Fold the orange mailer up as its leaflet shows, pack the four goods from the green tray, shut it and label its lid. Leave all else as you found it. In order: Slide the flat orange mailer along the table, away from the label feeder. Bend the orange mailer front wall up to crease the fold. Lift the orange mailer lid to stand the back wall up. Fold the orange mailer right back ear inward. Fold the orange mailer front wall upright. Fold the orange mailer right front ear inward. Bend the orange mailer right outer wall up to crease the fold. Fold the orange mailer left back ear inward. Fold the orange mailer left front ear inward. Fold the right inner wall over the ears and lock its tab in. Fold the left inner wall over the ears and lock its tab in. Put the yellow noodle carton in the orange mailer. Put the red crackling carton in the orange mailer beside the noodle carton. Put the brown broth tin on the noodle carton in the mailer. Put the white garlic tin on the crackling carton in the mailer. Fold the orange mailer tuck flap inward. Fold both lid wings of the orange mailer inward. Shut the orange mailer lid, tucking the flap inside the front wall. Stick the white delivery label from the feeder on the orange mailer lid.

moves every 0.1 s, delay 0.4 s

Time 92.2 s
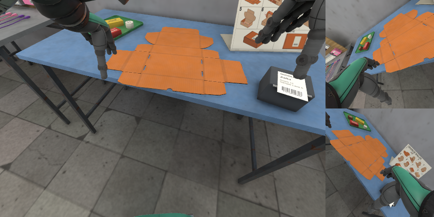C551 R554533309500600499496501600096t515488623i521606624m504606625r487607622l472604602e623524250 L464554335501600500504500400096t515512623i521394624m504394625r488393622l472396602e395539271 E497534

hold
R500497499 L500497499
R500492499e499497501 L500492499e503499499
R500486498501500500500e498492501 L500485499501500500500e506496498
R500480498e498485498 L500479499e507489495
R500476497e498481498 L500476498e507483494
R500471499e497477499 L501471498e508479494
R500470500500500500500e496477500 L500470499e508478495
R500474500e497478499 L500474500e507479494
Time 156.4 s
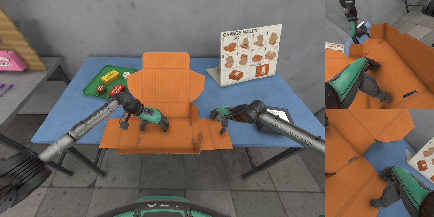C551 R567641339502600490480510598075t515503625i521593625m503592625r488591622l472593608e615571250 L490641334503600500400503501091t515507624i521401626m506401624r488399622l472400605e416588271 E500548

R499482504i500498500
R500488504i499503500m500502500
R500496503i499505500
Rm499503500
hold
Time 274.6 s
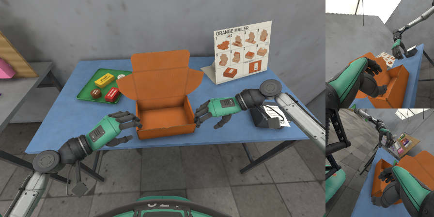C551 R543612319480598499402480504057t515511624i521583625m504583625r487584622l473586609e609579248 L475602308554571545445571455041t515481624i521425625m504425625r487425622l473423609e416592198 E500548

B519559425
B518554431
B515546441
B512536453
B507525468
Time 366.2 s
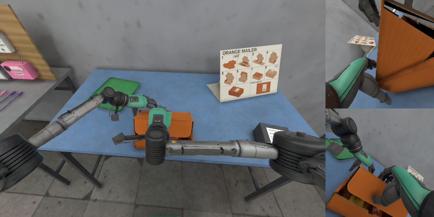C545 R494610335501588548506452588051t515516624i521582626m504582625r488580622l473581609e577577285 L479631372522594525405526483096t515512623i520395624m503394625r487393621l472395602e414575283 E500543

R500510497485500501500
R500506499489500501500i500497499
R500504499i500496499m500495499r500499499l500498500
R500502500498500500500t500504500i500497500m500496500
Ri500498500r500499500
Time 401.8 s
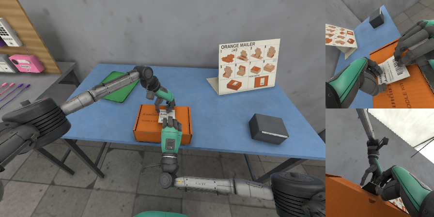C546 R504619340502535594509407535005t515540622i521559625m504561625r488555622l473558609e577592266 L502622362487599498402487483030t515476624i521432625m504430625r487429621l473428609e428564301 E505544

Rt500491501r500502500
R500499502t501495501i500501500
hold
Rt501499501
Rt501500501 Li500488502
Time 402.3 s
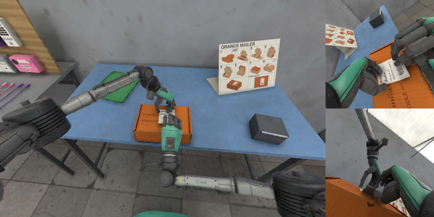C546 R505617341502535594509407535023t515526624i521564626m503564625r488565622l473567609e577591267 L502622362487599498402487483031t515476624i521430625m504430625r487429621l473428609e428564301 E505544

Rt501501500
Rt501502500
R500501501t501502500
R500501499t501503500
R500501496
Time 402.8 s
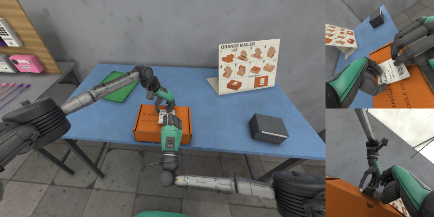C546 R504617341502535594509407535025t515525625i521565625m503564625r488565622l472568609e578591267 L502622362487599498402487483031t515476624i521430625m504430625r487429621l473428609e428564301 E505544

R500500495t501503500
R500499495t501505499
R500499494 L499507500
R499499493t501507498
R500500501t500508498
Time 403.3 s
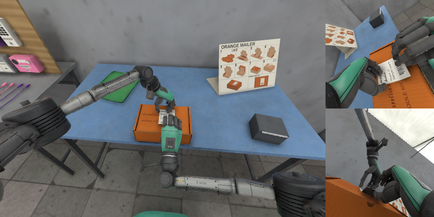C546 R504618340502535594509407535025t515525625i521565625m503564625r488565622l472568609e578592266 L502622362487599498402487483031t515476624i521430625m504430625r487429621l473428609e428564300 E505544

R500499503t500507498
Rt499500500
L500508500
Lm500497501
Rt500499500
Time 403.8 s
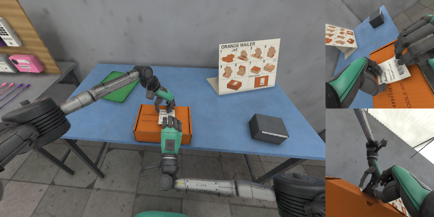C546 R504617339502535594509407534019t516531624i521565625m503564625r488565622l472568609e578592266 L501621362487599498402487483032t515476624i521429626m504429626r487429621l473428609e428564301 E505544

Rt500499500
R500501499 Li500490501
R500501498
R500501497 Lm500498501
R501501497 Li501490501
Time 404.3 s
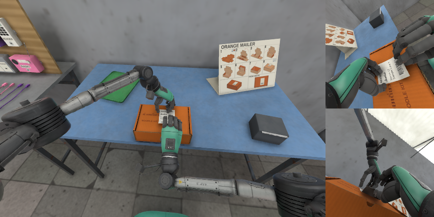C546 R504617339502535594509407535020t515529624i521565625m503564625r488565622l472568609e578592266 L501621362487599498402487483032t515476624i521429626m504429626r487429621l473428609e428564301 E505544

R500501496
R500501496
R500501497
R500501497
R500501497 Li500490501
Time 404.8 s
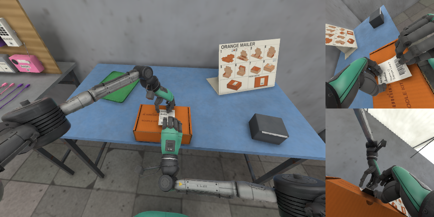C546 R504618338502535594509407535021t515529624i521565625m503564625r488565622l472568609e578592265 L502622362487599498402487483032t515476624i521430626m504430626r487429621l473428609e428564301 E505544

R500501496 Lm499498501
R500501496
R500501497
R500501499
hold
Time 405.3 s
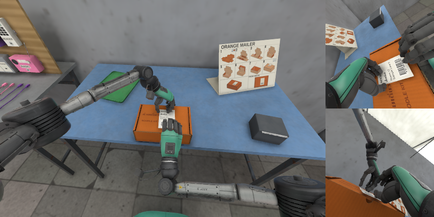C546 R504618335502535594509407535021t515529624i521565625m503564625r488565622l472568609e578593264 L502622362487599498402487483031t515476624i521430625m504430625r487429621l473428609e428564301 E505544

Lm500498500
hold
Li501490501
hold
hold
R500501502
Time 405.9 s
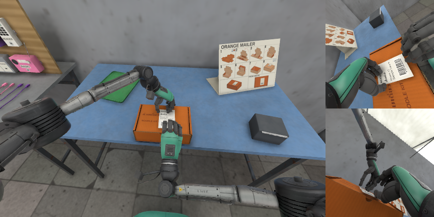C546 R504618334502535594509407535021t515529624i521565625m503564625r488565622l472568609e578593264 L502622362487599498402487483031t515476624i521430625m504430625r487429621l473428609e428564301 E505544

L500508499m500499501
hold
hold
hold
R504494493t500499500i500501500m501501500r500501500
R509487484t500497500i500503500m501503500r500503500l500503500
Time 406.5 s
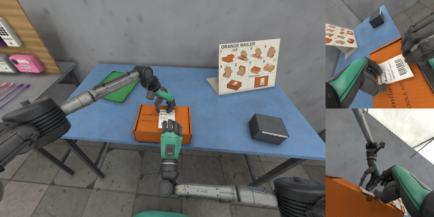C546 R504618334502535594509407535021t515529624i521565625m503564625r488565622l472568609e578593264 L502622362487599498402487483031t515476624i521430625m504430625r487429621l473428609e428564300 E505544

R517481479m500503500 Li500489502
R524479478t500497500m500503500e529489493 L499508499m500498502
R527478479t500497500i500503500m500503500r500503500l500503500
R526479480
R517487488
